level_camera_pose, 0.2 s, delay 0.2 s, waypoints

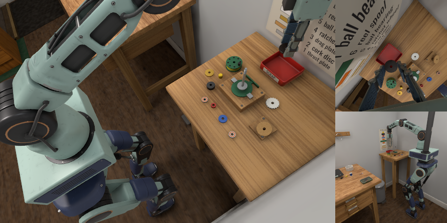R 260 520 460, -1 100 -1, -10 -1 -99, 43. Base. Camera 1479, -17 87 46, 98 19 0
R565630365499600499490499401043 B500500500

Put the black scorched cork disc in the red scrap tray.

R568646366500600500509500400037
